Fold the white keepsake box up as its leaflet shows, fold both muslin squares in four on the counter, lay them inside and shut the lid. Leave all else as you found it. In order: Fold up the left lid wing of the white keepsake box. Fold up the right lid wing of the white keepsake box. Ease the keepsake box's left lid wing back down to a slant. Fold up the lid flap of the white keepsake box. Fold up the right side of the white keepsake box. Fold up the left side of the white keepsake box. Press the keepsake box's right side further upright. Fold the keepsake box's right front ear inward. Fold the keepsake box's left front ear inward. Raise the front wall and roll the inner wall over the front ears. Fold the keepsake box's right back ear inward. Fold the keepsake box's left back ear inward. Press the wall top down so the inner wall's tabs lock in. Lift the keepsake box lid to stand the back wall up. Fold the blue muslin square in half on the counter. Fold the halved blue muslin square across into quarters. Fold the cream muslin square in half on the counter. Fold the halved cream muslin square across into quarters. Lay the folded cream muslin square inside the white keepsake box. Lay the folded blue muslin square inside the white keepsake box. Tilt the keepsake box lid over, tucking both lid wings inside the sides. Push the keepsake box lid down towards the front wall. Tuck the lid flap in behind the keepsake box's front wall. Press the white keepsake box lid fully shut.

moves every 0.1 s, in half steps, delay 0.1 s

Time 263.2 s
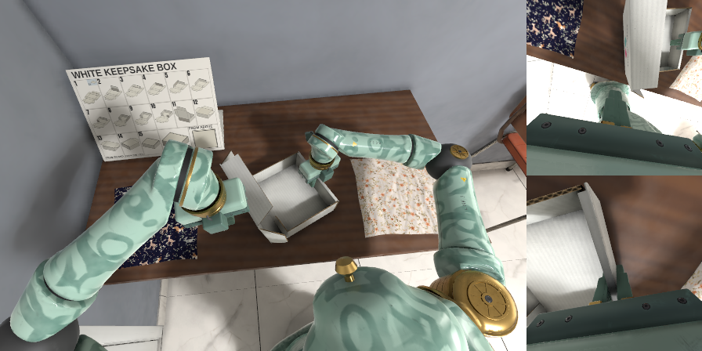C560 R538687353499600500586501551009e608635338 L482625299514599509596485523009e426598247

R511496492500526500500 L476506508496484504500
R510498494500526500500 L476506508495484506506
R509498491500526500500 L476506508496484507500
R509498491499526502500 L476504508497484505500
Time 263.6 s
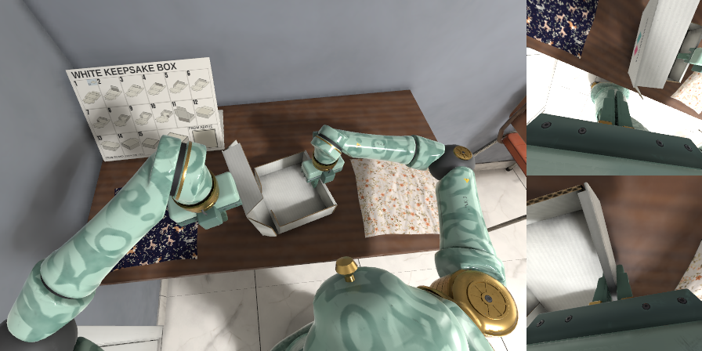C560 R540686352500600500594500535009e610635338 L477626301509599507594489534002e426597247

R507498490499524502500 L476506508497482505500
R506498492500524500500 L476506508496484507507
R504498491500526500500 L476506508496484507500
R505498489500526500500 L476504508497484505500
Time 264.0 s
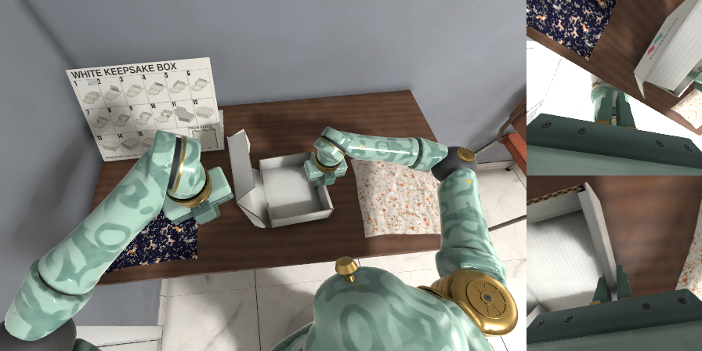C560 R541686350500600500599500516009e612636337 L471627303504600505589494545008e427596246

R505498489499524502500 L476506508497484505500
R503498490499524502500 L476506508496484507504
R502500492500526500500 L478506509496484507500
R500500491500526500500 L476504508496484507500
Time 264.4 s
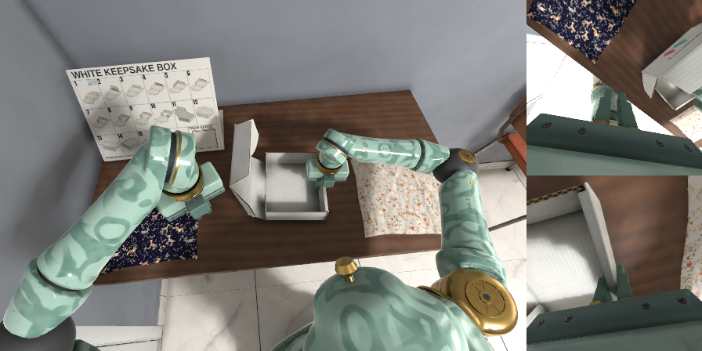C560 R542686348499600500600501497009e613638337 L466629305499600503583499555012e427596246

R500498491500526500500 L476506508497482505500
R500496491500524500500 L477506506499482506503
R498498490500524500500 L477506506499484506500
R496500489499526502500 L478506509497484505500
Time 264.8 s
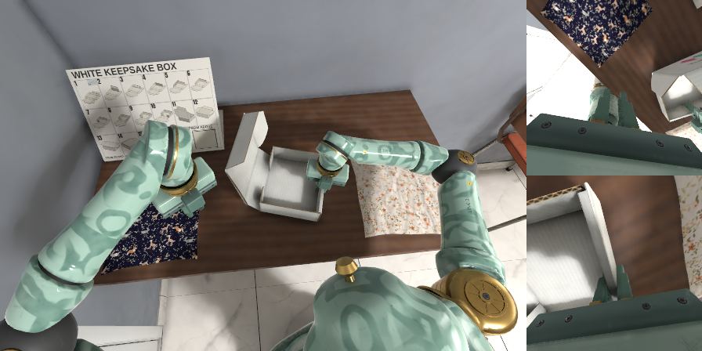C560 R542686347500600500598500478009e613639337 L461630307495600500576504565015e428595247

R495500491499526502500 L479510510497484505500
R497498492500526500500 L481512511500484504503
R495498493500524500500 L481514511503482504500
R493498492500524500500 L481516511504482504500
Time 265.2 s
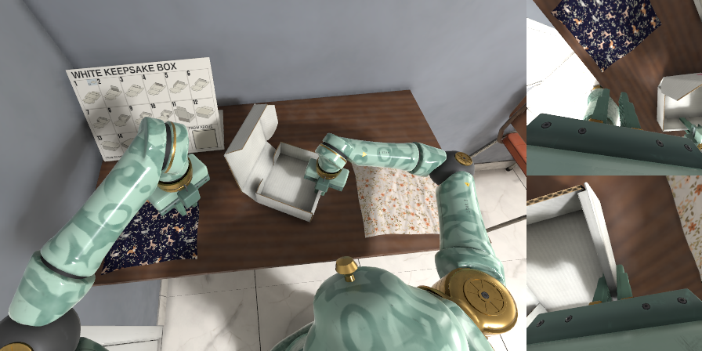C560 R541686345500600500592500460009e613640337 L456632309491600498567507574018e429595248

R493498492500526500500 L483516512504484504500
R492498494502526501500 L483516512503484504504
R492498494502524501500 L483516512503482504500
R492498494500524500500 L483516512503482504500
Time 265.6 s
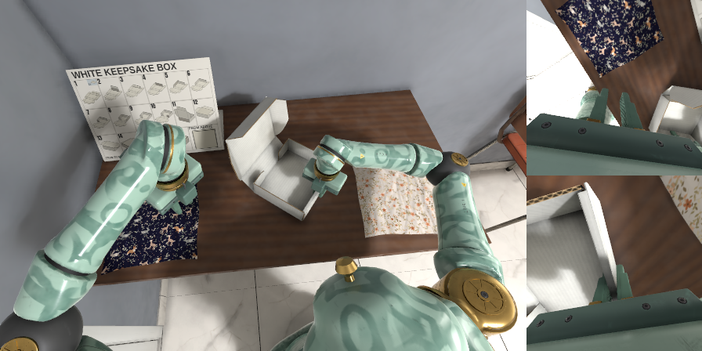C560 R540686344500600500582500443009e611641337 L452636312489599499557507582022e428598249

R491498496500526500500 L483516512504484502500
R488498496502526501500 L482518513505484503504
R488498496502526501500 L480516513504482504500
R488498496499524502500 L481516511503482504500
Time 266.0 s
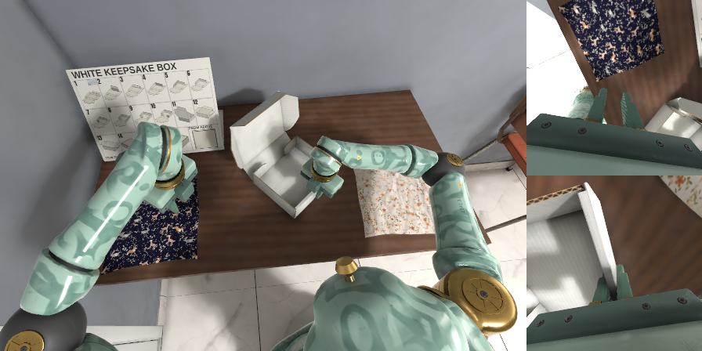C560 R538686343500600500570500428009e609643338 L449640315487599500546506589026e427600250

R487498498499524502500 L484516510503484504500
R487498500502526501500 L483516512503484504504
R487498500502526501500 L482516513504482504500
R487500500500526500500 L483516512505482503500
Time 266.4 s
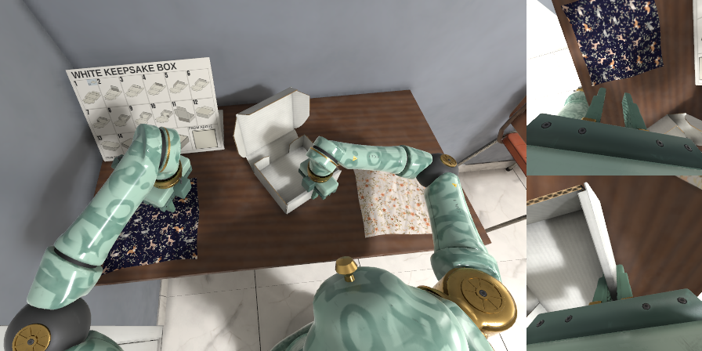C560 R535686343499600500555500417009e606644338 L445644318485599500534505594030e427603251

R487500500500524500500 L483516512504484502500
R484498501500524500500 L481516511503484504503
R485498504502526501500 L483516512503482504500
R485500504502526501500 L483516512503482504500
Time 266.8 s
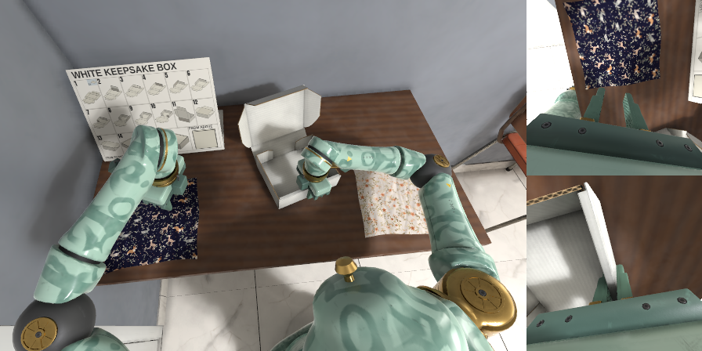C560 R532686343500600500538500408009e603646338 L441647320482598500522504598033e427605253

R485502504502526501500 L483516512504482504500
R485502504500524500500e485492504 L483516512504484504503
R487500505500520500500 L487512509504488502500
R491498505500514500500 L490508506502490501500
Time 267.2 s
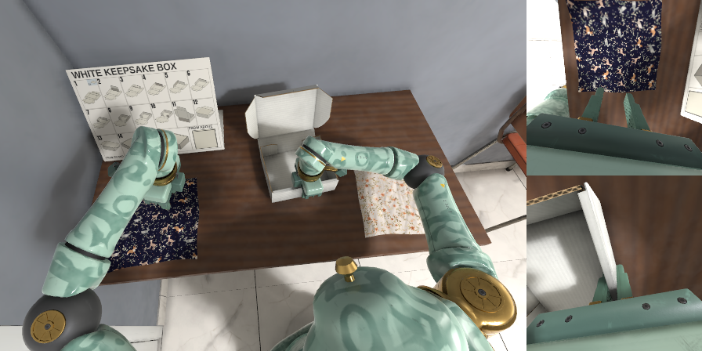C560 R529687344499600500520500402009e599646339 L437651323480598500509502600036e427608254

L495502502
R498500499502502501500
L501498498
R501498498
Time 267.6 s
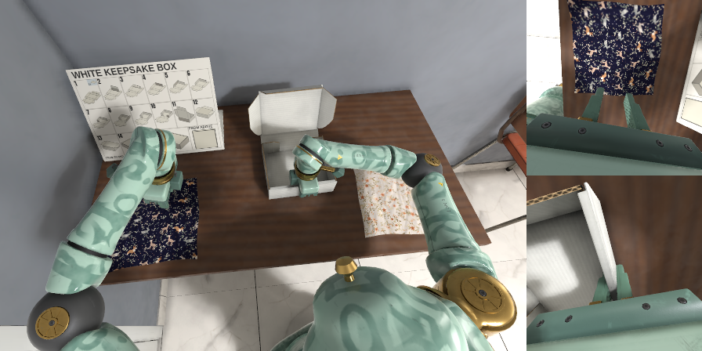C560 R527687345499600500513500401009e598646339 L435653324479598500504501600036e427609255

hold
hold
hold
L502498496
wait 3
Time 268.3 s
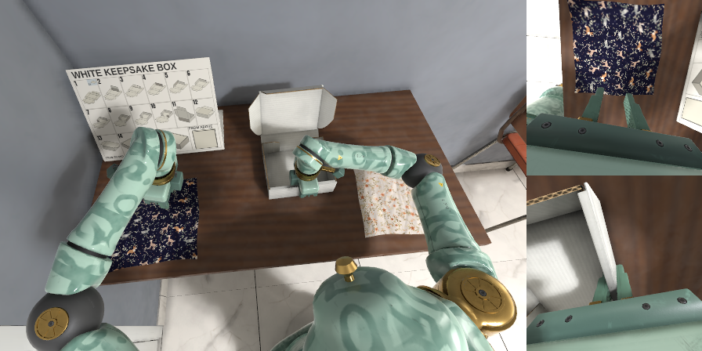C560 R527687345499600500513500401009e598646339 L436652324479598500504501600036e427609255

R501498498500500500513
hold
hold
hold
R500492500500500500503
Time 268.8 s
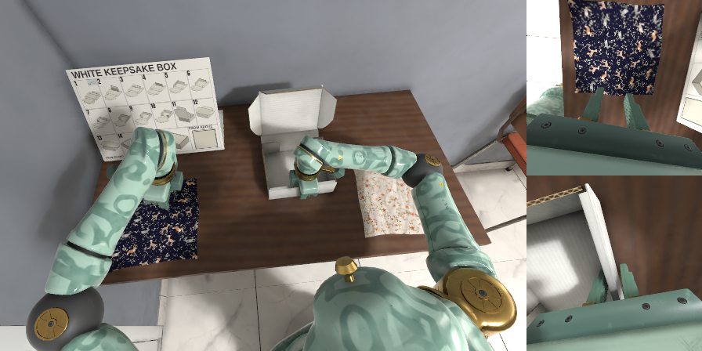C560 R527687345499600500513500401022e598646339 L436652324479598500504501600036e427609255

R500478500
R500458500500500500507
R501438498
R499428497500498500504
